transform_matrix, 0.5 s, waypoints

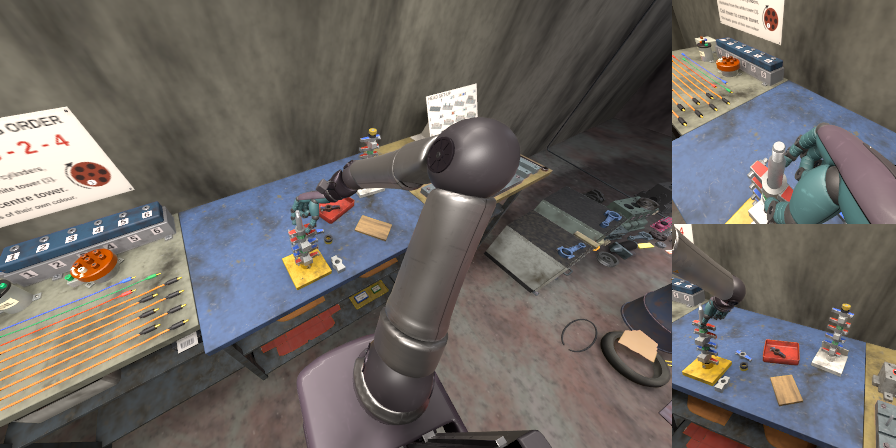R 510 65 1087, -27 42 -87, 84 55 0, 24, tips 15 20 124, 16 74 126, 6 44 74, -10 40 66, -22 39 60. Base. Head -19 48. Camera 16 127 1639, 63 -22 -75, -33 -94 0
matrix: -0.475 0.837 -0.272 0.510 0.725 0.547 0.419 0.065 0.499 0.002 -0.866 1.087; gripper: 0.024; thumb: 0.015 0.020 0.124; index: 0.016 0.074 0.126; middle: 0.006 0.044 0.074; ring: -0.010 0.040 0.066; little: -0.022 0.039 0.060
base: 0.000 0.000 0.000
head: -0.340 0.843

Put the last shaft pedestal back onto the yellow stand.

matrix: -0.442 0.860 -0.254 0.544 0.745 0.509 0.431 -0.013 0.500 0.001 -0.866 1.077; gripper: 0.047; thumb: 0.015 0.002 0.124; index: 0.016 0.091 0.125; little: -0.021 0.040 0.060
head: -0.338 0.843
